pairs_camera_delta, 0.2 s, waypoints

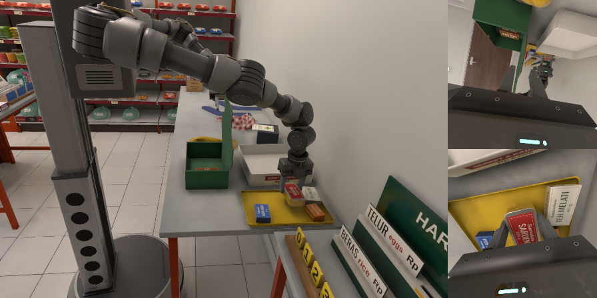R 245 146 981, -6 88 47, 99 -2 16, 58. L -9 -193 1263, 6 84 -54, 99 0 11, 30. Base. Camera 635, 5 -88 -47

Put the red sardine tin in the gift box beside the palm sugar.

R: position x=-14 y=-4 z=-9 rotation rx=+0.1 ry=-1.8 rz=-0.9 grip=-4 | L: position x=+0 y=+0 z=+0
